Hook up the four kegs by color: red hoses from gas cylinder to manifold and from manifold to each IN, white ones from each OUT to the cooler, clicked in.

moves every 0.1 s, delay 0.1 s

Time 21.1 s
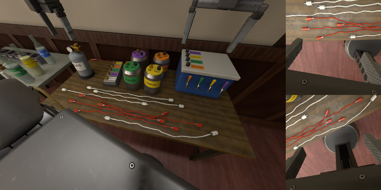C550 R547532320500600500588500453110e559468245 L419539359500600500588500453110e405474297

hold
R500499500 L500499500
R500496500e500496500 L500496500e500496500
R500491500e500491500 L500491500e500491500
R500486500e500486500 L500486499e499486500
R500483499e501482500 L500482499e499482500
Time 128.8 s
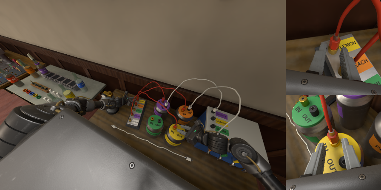C551 R564659305453568557575496566031e628619214 L481694395560555559567506426026e407617322

R523502461499495489500 L480476455499501512500e460469495
R515504475 L490486470499501507500e479476504
R507503490 L497495488e495483511
Le504487515
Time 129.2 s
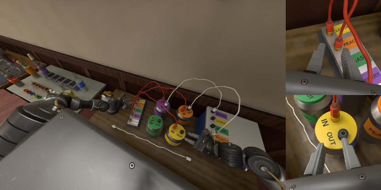C550 R571659294459573554571488570031e634613205 L473686381552563558566514426031e390605321

Le506488515
R499500501 Le506488515
Le506488515
L500499499e507488515
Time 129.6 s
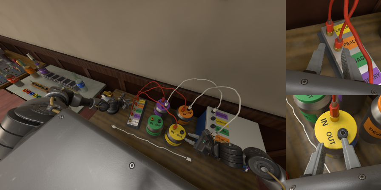C551 R571659293459574554571489570031e635612204 L474686381552563558566514426031e392600326

R503501495500499498500 L499498494500501502504e504487512
R512508479499497493500 L495493476499503506500e493483505
R521515461497495488500 L490488456497504511500
R526520448496493486500 L490488442496505514500
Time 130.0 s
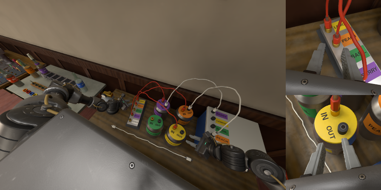C551 R574661288462577552568485572031e635611201 L472685375550566556563516424035e393595330

R527522445496493485500 L494492438496506514500
R527524446496493484500 L497498437496508514500
R526524449496493484500 L499502439495508514500e499503497
R526524451495493484500 L500506440494508514500e504508499
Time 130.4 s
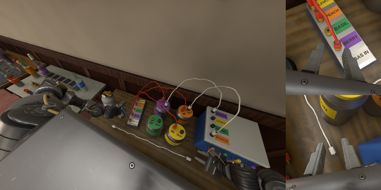C550 R583669270472585545558477578031e639604188 L470682355542576550554523419035e387591329

R526523451494493484500 L501507440494508513500e509514499
R526522451494493484500 L501509438494508513500e511520496
R525521451494493484500 L502510438495508513500e515524496
R526521452493493484500 L503511438494509514500
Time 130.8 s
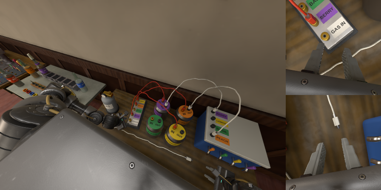C551 R595679248490593536543472586031e639598174 L470685328530587538539525411035e390596327

R524519456493494485500 L502511441494508513500
R520514466494495488500 L502509453495507511500e521525498
R515511474495496490500 L501508462496505508500e519519499
R513508479496496492500 L502506470497504507500e514517496
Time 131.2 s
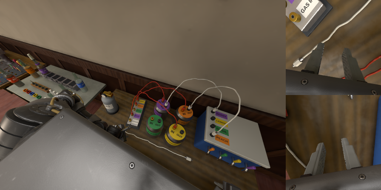C550 R603685232505596527530473591031e639592165 L471689307519594529525524406035e397606326

R513508479496496492500 L502507470497504506500e497525472
R515510477495496491500 L501508466496505508500e487535450
R516511474494496490500 L500509461496506509500e491536446
R518512472494496489500 L501509458496506510500e504532457
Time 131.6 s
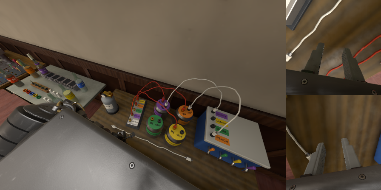C551 R609689223515597521522476594031e638590161 L471692293511597523516521404035e398616316

R523515469492495487500 L503512454495507512500e516532461
R528519467491494485500 L504516447493508515500e523535457
R529521468490493483500 L504519446492509516500e526535453
R528524468489493483500 L505522449492509517500
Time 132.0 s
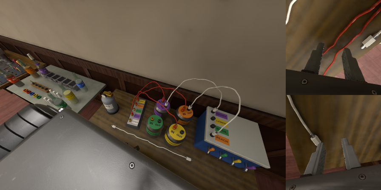C551 R618696211531594513511483598031e635590157 L472697274495599515503515401035e402629298

R526529474490494483500 L504527456493509517500
R524533480491495483500 L504531464494508517500
R517529488493496486500 L503527477496506514500
R510521494496497490500 L502521486497504510500
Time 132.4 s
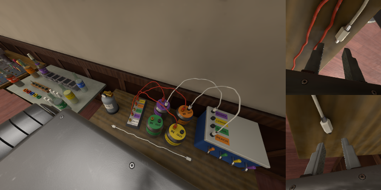C550 R628707201550586503501496600031e628601157 L474708258474596508489505401035e414641280

R504512498498499495500 L500512495498502505500
hold
hold
hold
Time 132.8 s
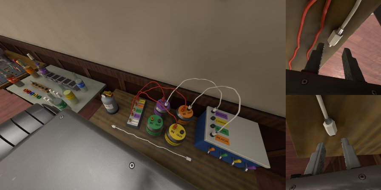C550 R630711200555583502499498600031e623608158 L474712256468594507486502401035e419643273

hold
hold
R500507500500499497500 L500506500500502503500
R499514500500499495500 L499513500500504505500e510503491
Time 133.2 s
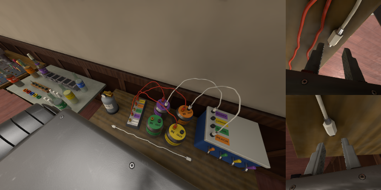C550 R630711200556583502499498600031e623608158 L474712256468594507486502401035e419643273

R498520501499498494500 L500519500500505506500
R500520501499499494500 L499520500500505506500
R500517501499499495500 L500516500500504505500
R500512500 L500511500500503503500
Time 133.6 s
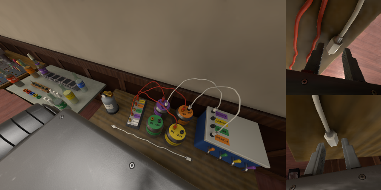C550 R630719200562578502497499600031e618616162 L474720256460591509479501402035e423644270

L500505500
R500502499500500499500
hold
R499500500500500500469 L500500500500500500465
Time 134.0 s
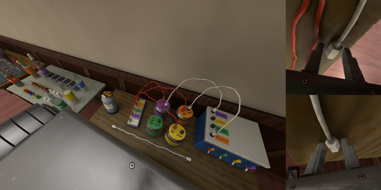C550 R630721200564577502497500600031e615619163 L474721256459591510478501403035e426645270

hold
hold
hold
hold
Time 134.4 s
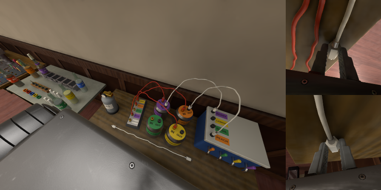C550 R630721200563577502497500600021e615620163 L474721256459591510478501403021e426645270

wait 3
R501494504502501503500 L504493504500499496500
R502488508505501506500 L510484508501497492500
R502480514508502510500 L518471514502496487500
R500474518510503513500 L525462518503495484500
